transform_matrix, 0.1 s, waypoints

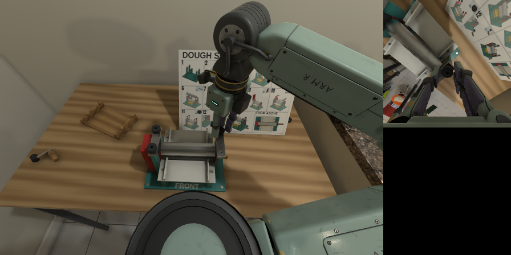R 511 -69 983, 0 0 -100, 71 -70 0, 30. Base. Head 2 52. Camera 231 2 1340, 62 2 -79, 3 -100 0
matrix: 0.704 0.711 -0.002 0.511 0.711 -0.704 0.000 -0.069 -0.001 -0.001 -1.000 0.983; gripper: 0.030
base: 0.000 0.000 0.000
head: 0.027 0.907

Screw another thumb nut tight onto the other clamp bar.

matrix: 0.296 0.955 -0.002 0.511 0.955 -0.296 -0.001 -0.069 -0.001 -0.001 -1.000 0.983
base: 0.000 0.001 -0.001
